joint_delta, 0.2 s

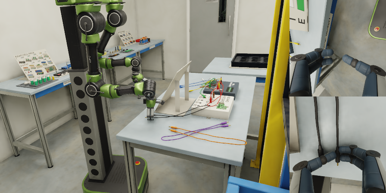R joints 6 -12 110 39 -105 88, 366 -189 858, -4 -3 -100, 9 -100 3, 6, tips 0 -12 127, 12 11 129, -12 11 130. L joints 0 -43 136 0 -101 0, 256 220 901, 54 0 -84, -84 0 -54, 20, tips 0 19 130, 12 -18 131, -12 -18 131. Torso joints 704. Base. Camera 629 -1438 1505, -21 91 -36, 98 20 -7

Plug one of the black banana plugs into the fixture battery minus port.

R494482554494494511494t500506497i500496498m500494497 L501499501500500499499t500501500i500500500m500500500 B500500500
